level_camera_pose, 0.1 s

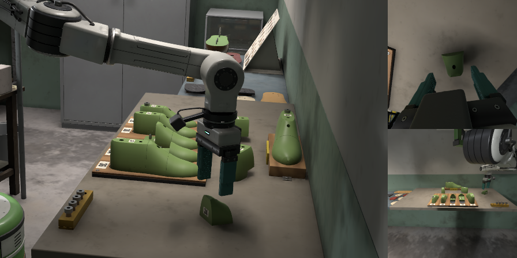R 68 483 1159, 0 100 0, 48 0 -88, 78. Base. Camera 566, 2 31 95, 100 -5 0
R517621540500600500548500412078 B500500500

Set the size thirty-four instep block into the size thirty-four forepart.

R517622539500600500546500411078
